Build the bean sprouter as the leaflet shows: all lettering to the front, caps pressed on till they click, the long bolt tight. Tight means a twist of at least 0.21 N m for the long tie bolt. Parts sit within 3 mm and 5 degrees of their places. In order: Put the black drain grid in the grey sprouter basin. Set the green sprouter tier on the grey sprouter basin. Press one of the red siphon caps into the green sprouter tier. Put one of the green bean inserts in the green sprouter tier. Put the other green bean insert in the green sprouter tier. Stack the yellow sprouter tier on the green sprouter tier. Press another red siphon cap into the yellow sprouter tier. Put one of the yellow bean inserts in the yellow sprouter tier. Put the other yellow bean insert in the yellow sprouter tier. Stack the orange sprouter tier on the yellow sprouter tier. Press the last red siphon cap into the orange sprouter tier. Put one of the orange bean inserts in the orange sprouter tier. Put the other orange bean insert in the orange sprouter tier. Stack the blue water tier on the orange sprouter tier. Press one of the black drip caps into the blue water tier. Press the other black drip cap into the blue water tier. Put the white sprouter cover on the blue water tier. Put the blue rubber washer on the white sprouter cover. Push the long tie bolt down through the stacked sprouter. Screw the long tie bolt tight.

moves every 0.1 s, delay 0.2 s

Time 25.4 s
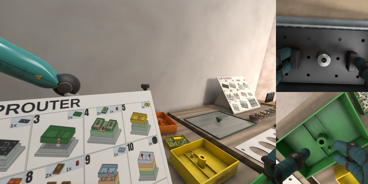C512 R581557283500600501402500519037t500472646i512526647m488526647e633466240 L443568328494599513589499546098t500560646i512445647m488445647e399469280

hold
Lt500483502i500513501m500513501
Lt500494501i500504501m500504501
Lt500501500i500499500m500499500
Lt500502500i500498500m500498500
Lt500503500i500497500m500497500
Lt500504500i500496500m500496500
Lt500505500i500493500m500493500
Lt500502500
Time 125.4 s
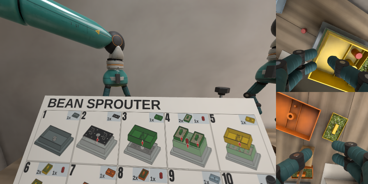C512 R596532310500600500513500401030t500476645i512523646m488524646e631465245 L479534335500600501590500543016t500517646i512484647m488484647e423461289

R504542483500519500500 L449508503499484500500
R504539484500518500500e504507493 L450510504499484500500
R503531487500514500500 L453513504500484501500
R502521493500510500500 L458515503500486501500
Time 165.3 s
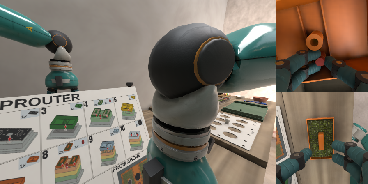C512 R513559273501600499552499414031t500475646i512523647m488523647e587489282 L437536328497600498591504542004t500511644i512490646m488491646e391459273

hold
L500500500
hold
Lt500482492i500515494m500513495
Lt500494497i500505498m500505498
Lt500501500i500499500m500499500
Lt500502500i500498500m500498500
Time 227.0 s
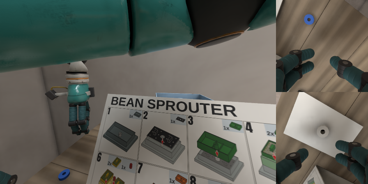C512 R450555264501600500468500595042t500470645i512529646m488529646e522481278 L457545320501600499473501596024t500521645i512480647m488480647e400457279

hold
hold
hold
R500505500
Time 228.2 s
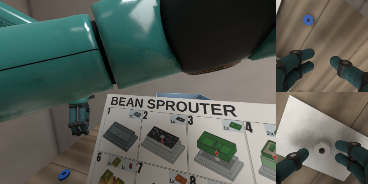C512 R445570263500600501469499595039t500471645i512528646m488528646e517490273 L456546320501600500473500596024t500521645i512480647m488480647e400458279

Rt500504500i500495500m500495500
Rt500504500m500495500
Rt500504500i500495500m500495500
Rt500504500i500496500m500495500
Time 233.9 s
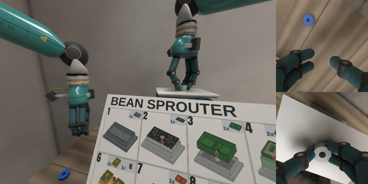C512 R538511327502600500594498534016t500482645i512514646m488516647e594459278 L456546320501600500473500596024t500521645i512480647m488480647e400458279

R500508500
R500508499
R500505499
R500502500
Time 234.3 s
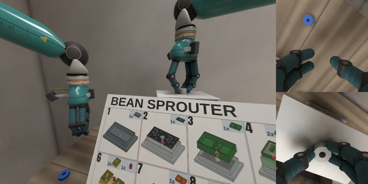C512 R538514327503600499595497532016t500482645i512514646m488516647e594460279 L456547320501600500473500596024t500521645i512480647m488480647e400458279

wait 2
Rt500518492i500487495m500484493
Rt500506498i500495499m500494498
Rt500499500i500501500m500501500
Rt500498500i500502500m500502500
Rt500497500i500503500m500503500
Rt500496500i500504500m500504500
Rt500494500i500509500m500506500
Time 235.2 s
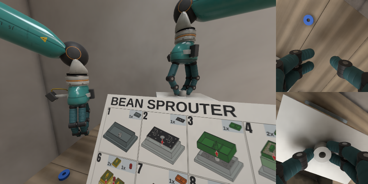C512 R538516327503600499595497532021t500479645i512516646m488519647e594461279 L456547320501600500473500596024t500521645i512480647m488480647e400458279

Rt500497500
Ri500505500m500503500
hold
hold
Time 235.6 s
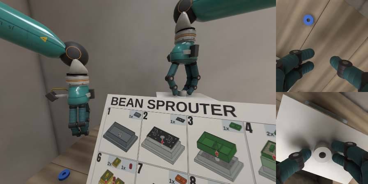C512 R538516327503600499595497532032t500474645i512524647m488524647e594461279 L456547320501600500473500596024t500521645i512480647m488480647e400458279

hold
Lt500503501i500497501m500497501
Lt500516505i500484504m500484504
Lt500534505i500470504m500466504
Lt500542501i500456500m500459500
Lt500536496i500465497m500462496
Li500474495m500476495
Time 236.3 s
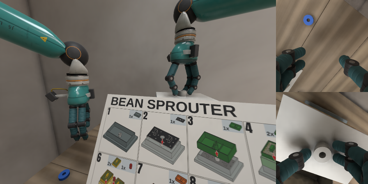C512 R538516327503600499595497532033t500474645i512524647m488525647e594461279 L456547320501600500473500596070t500545651i512459651m488457652e400458279

Lt500513496
hold
hold
R501489500 L498501497t500491500i500509500m500508500
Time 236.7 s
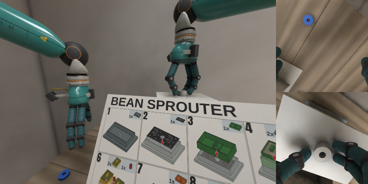C512 R538516327503600499595497532033t500474645i512524647m488525647e594461279 L456547320501600500473500596126t500574646i512427647m488427647e400458279

R504478499 L495502494500501500500t500487500i500512500m500512500
R516471494500500501500e513483490 L493505492t500489500i500511500m500511500
R530473488 L492508491500502500500t500491499i500511499m500510499
R543478485500501501500 L492511489500502500500t500493500i500511500m500511500
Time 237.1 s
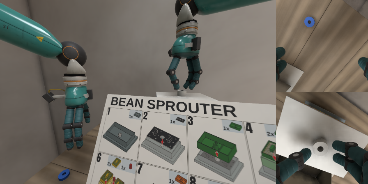C512 R540510327503600499595498532033t500474645i512524647m488525647e594459278 L455547318501600500474500596112t500566646i512436647m488436647e399458278

R548484483500500501500 L491513489500502500500t500494500i500512500m500511500
R549490482500500501500 L490516488500502500500t500494500i500512499m500512500
R546493483500500501500 L489518488500502500500t500493499i500512495m500511496
R537495487 L490519489500502500500t500492500i500512490m500511492
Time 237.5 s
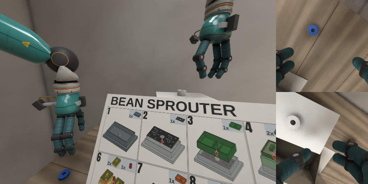C512 R558501320501600500595499532033t500474645i512524647m488525647e608454269 L451552314500600500476500597091t500557646i512449647m488449647e395459276

R525498491 L491520489500503500500t500492500i500513486m500513485
R513500495499500500500 L492519491t500491497i500511489m500512488
L493517492500502500500t500491493i500505494m500510492
L495514494t500491490i500503498m500503497
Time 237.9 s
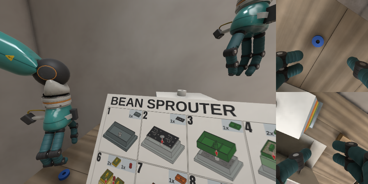C512 R572499315500600500595500532033t500474645i512524647m488525647e619453258 L447560309500600500480500598064t500548646i512467635m488466636e392463275

L496512496500501500500t500488487i500503499m500503499
L498510498500501500500t500489490
L499507499t500494498m500502499
L500504499t500498503i500506498m500506498
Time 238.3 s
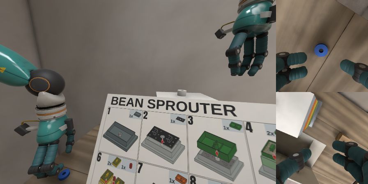C512 R573499315500600499595500532033t500474645i512524647m488525647e619453258 L445566306501600500482500598044t500533633i512472631m488472631e391466274

Lt500503501i500501500m500500501
L500500500t500500497i500499501m500499501
hold
L500501500t500498498
L500506500500501500500t500498499e504500503
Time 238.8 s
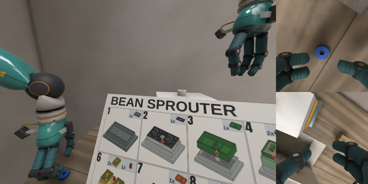C512 R573499315500600499595500532033t500474645i512524647m488525647e619453258 L445568306500600500482500598040t500531631i512474631m488474631e391467274

L500511500
L500513501
L500514500
L500515500
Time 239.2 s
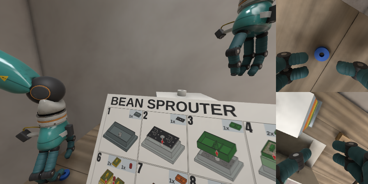C512 R573499315500600499595500532033t500474645i512524647m488525647e619453258 L445571306500600500483501599038t500529629i512473631m488473631e392467275

L500516500
L500514500
L500511500
L500506500
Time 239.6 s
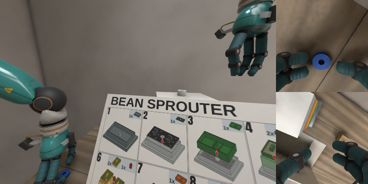C512 R573499315500600499595500532033t500474645i512524647m488525647e619453258 L445577306500600500483500599038t500529629i512473631m488473631e393472276

L500502500
hold
Lt500496500i500504500m500504500
Lt500495500i500505500m500505500
hold
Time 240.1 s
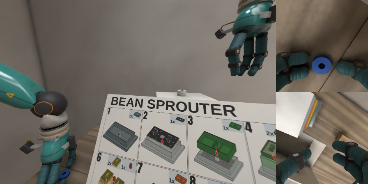C512 R573499315500600499595500532033t500474645i512524647m488525647e619453258 L445580306500600499483501599038t500528629i512473630m488474630e394474277

Lt500497500i500505500m500505500
Lt500498500i500504500m500505500
Lt500498500i500504500
Lt500497500i500504500m500504500
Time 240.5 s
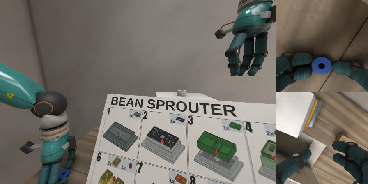C512 R573499315500600499595500532033t500474645i512524647m488525647e619453258 L445580306501600500483500599027t500524629i512479630m488479630e394474277

Lt500496501i500504501m500504501
Li500504501m500504501
Lt500501500i500500501m500502500
Lt500499499i500501499m500501499
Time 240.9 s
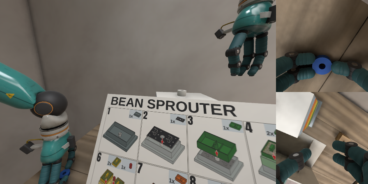C512 R573499315500600499595500532033t500474645i512524647m488525647e619453258 L445579306501600500483500599021t500521630i512483631m488484631e394474277

Lt500497498i500502498m500502498
Lt500496498
Lt500495499i500503499m500503499
Lt500496499
hold
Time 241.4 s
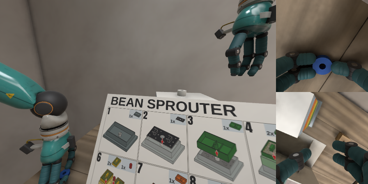C512 R573499315500600499595500532033t500474645i512524647m488525647e619453258 L445580306501600500483500599020t500521629i512483630m488484630e394474277

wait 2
L500497500
L500492500
L501484501
L503477502
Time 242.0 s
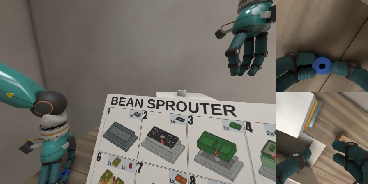C512 R573499315500600499595500532033t500474645i512524647m488525647e619453258 L445579306500600500483501599019t500520629i512483630m488484631e394473277

L508467506
L515459511499501500500
L522456516e513477506
L527457519
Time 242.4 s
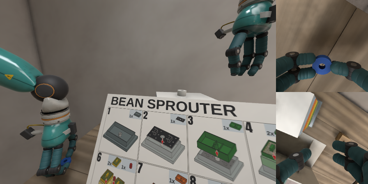C512 R573499315500600500595500532033t500474645i512524647m488525647e619453258 L447567308501600500483500599019t500520629i512483630m488484631e393468276

L532459521500501500500
L534462521
L537464521499501500500
L540466520
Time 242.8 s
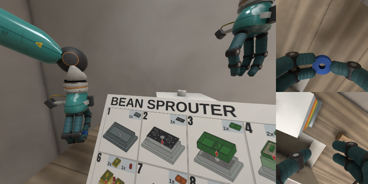C512 R573499315500600499595500532033t500474645i512524647m488525647e619453258 L459549316501600499484501599019t500520629i512483630m488484631e400460279

L543469518500501500500
L545471516500501500500
L546472515500501500500
L547473513500501500500
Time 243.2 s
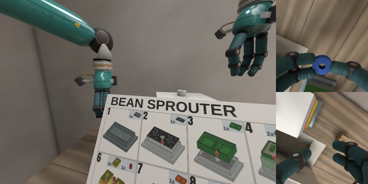C512 R573499315500600499595500532033t500474645i512524647m488525647e619453258 L477534324501600498486502599019t500520629i512483630m488484631e414456285

L548474510500501500500
L550475507500501500500
L551477505
L552478502500501500500
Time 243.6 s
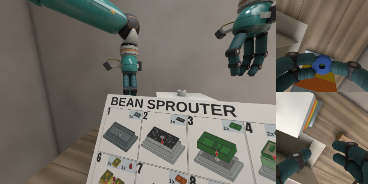C512 R573499315500600499595500532033t500474645i512524647m488525647e619453258 L498523329500600498487502599019t500520629i512483630m488484631e432453289

L552480499
L552482497
L551485494501501500500
L547489492
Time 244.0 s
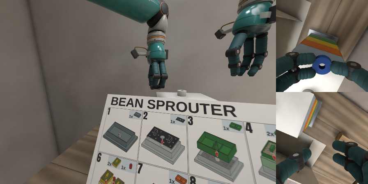C512 R573499315500600499595500532033t500474645i512524647m488525647e619453258 L520514329500600497489503599019t500520629i512483630m488484631e455452289

L538495492500501499500
L526501495
L513503498
hold
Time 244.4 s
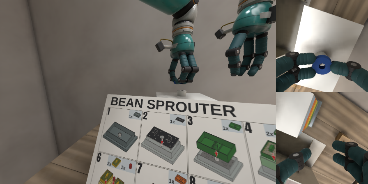C512 R573499315500600499595500532033t500474645i512524647m488525647e619453258 L538510326501600497490503599019t500520629i512483630m488484631e477455282

hold
hold
L499503500
L499506500
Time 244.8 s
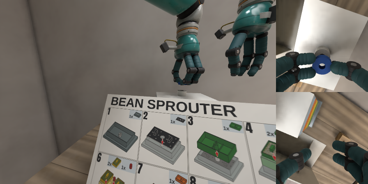C512 R572499315500600499595500532033t500474645i512524647m488525647e619453258 L540510326501600497490503599019t500520629i512483630m488484631e481456281

L499508501
L499508501
L500508500i500504498m500504498
L500508500
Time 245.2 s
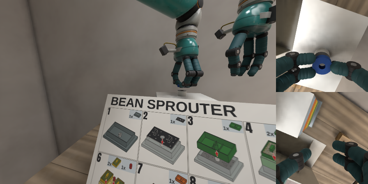C512 R573499315500600499595500532033t500474645i512524647m488525647e619453258 L540513326501600497490503599019t500520629i512483630m488484631e480457281

hold
L500502500
hold
hold
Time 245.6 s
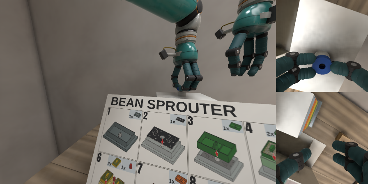C512 R573499315500600499595500532033t500474645i512524647m488525647e619453258 L540516326501600497490503599019t500520629i512483630m488484630e480458282

Lt500499500i500502499m500502499
Lt500501500i500501500m500501500
Lt500502500i500498500m500498500
Lt500503500i500497500m500497500
Lt500504500i500495500m500495500
Lt500504500i500494500m500493500
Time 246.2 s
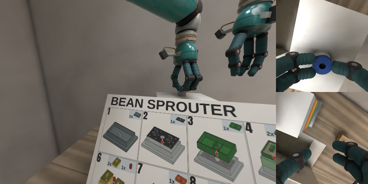C512 R573499315500600499595500532033t500474645i512524647m488525647e619453258 L540516326501600497490503599021t500522629i512483630m488484631e480458282

Lt500502500
hold
hold
hold
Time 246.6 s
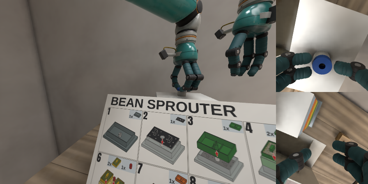C512 R573499315500600499595500532033t500474645i512524647m488525647e619453258 L540516326501600497490503599031t500526629i512477631m488477631e480458282

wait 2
Re499493498
Re498485496
Re497481495
Re497482495
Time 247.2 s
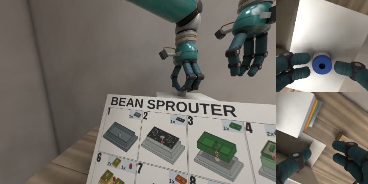C512 R572500315500600499595500532033t500474645i512524647m488525647e619452257 L540516326501600497490503599033t500526629i512476631m488476631e480458282

R499499500e496482495
Re494481496
Re494481495
Re494482495
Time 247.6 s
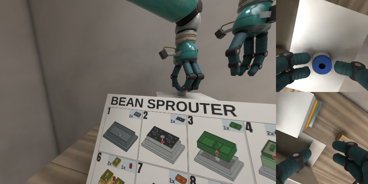C512 R573499315500600500595500531033t500474645i512524647m488525647e618444255 L540515326501600497490503599033t500526629i512476631m488476631e480458282

R500501500e493482496
Re492482496
R499500500500500501500e491481496
Re489481496
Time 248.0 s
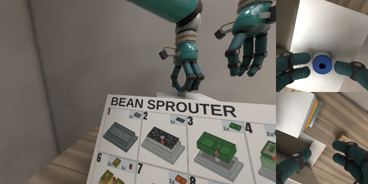C512 R573499315500600500595500531033t500474645i512524647m488525647e615436253 L540516326501600497490503599033t500526629i512476631m488476631e480458282

Re490485498 Le500501501
hold
R500499500
hold
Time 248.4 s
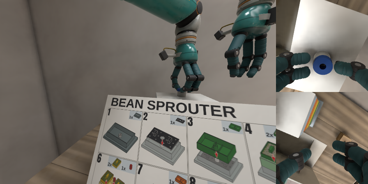C512 R572500315499600500595501531033t500474645i512524647m488525647e611430252 L540516326501600497490503599033t500526629i512476631m488476631e480459282

hold
hold
R508500497500496500500t500494500i500506500m500506500 L497491500
R518499493500492500500t500493500i500507500m500507500 L492483501
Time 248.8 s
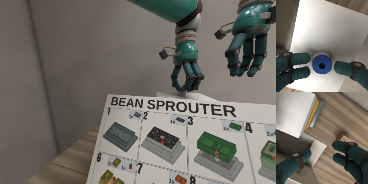C512 R573499315499600500595501531033t500474645i512524647m488525647e611429251 L540516326501600497490503599033t500526629i512476631m488476631e480458282

R528498489500489500500 L478483503501500500500
R534497486500486499500e518505479 L462491505
R538496485500484499500e520506475 L451498508e447485514
R539496485500484500500 L449503508500500500500
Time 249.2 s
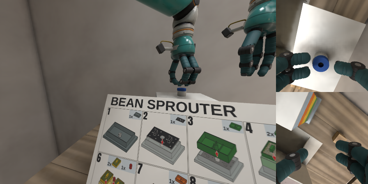C512 R579499312499600500591501541045t500468645i512530647m488531647e615430247 L535511326501600498490502599033t500526629i512476631m488476631e474454284

R538498485500485500500 L450505507
R535503486500486499500 L450509507
R525507490500489499500 L450510508
R514509494500492500500 L450510508500500500500
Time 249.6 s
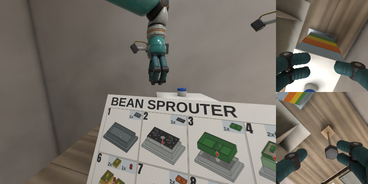C512 R596498306500600500579500561047t500468645i512531647m488532647e624434236 L514511330501600499490501599033t500526629i512476631m488476631e451449288

R506506498 L450513507
L452514507501500501500
R500500500500500499500 L456518507
L462520506
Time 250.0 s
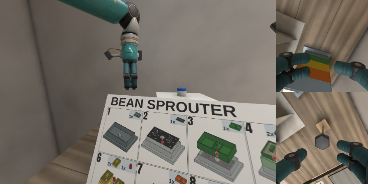C512 R604501303500600500571500570047t500468645i512531647m488532647e628438232 L493516333501600499490501599033t500526629i512476631m488476631e432450288

L472520504
L484517502
L493510501
hold
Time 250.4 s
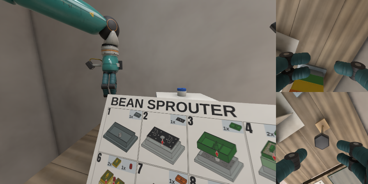C512 R604501303501600500571499570047t500468645i512531647m488532647e628438232 L477524336500600500490500599033t500526629i512476631m488476631e420453287

hold
hold
R500506500
R500512500
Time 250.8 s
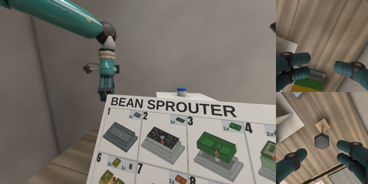C512 R604501303501600500571499570047t500468645i512531647m488532647e628438232 L475526336500600500490500599033t500526629i512476631m488476631e419455287

R500515500
R500514500
R500515500
R500516500
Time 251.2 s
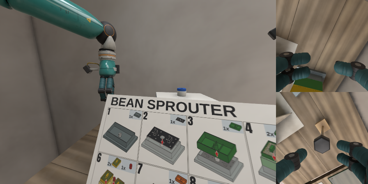C512 R603505303501600500571499570047t500468645i512531647m488532647e628439232 L475526336500600500490500599033t500526629i512476631m488476631e419455287

R500514500
R500511500e499500502
R500507500e498498502
hold
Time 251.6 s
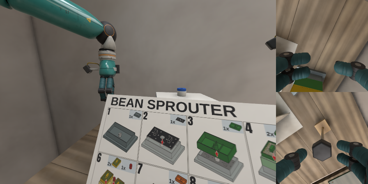C512 R604512303501600500571499570047t500468645i512531647m488532647e629440233 L475526336500600500490500599033t500526629i512476631m488476631e419454287

hold
Rt500504500i500496500m500495500
Rt500512500i500488500m500487500
Ri500488500
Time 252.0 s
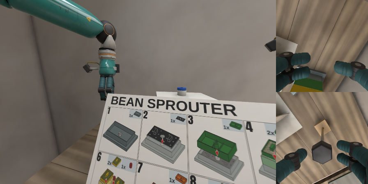C512 R604512303501600500571499570046t500468645i512531647m488532647e628439233 L475526336500600500490500599033t500526629i512476631m488476631e419454287

Rt500512500i500488500m500488500
Rt500506498i500496498m500495498
Rt500514494i500490496m500489495
Rt500523489i500483493m500482492
Rm500481493
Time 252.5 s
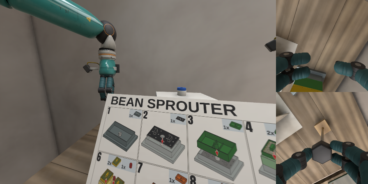C512 R604512303501600500571499570025t500478646i512521647m488521648e628439233 L475526336500600500490500599033t500526629i512476631m488476631e419454287

Rt500523490i500482493m500481493
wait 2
R500488500
R500475500
R500467500
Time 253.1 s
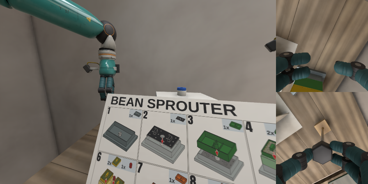C512 R604512303501600500571499570023t500480645i512520646m488520646e628439233 L475526336500600500490500599033t500526629i512476631m488476631e419454287

R500466500499500500500
R499463501
R497461502500499500500
R492455504e490484504
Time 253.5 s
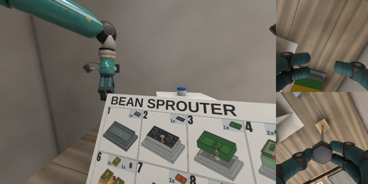C512 R604500303500600500571499570023t500480645i512520646m488520646e628437232 L475526336500600500490500599033t500526629i512476631m488476631e419454287

R485450506500498500500e484478509
R477449509 L500500500
R471454511499498500500
R465458514500498499500
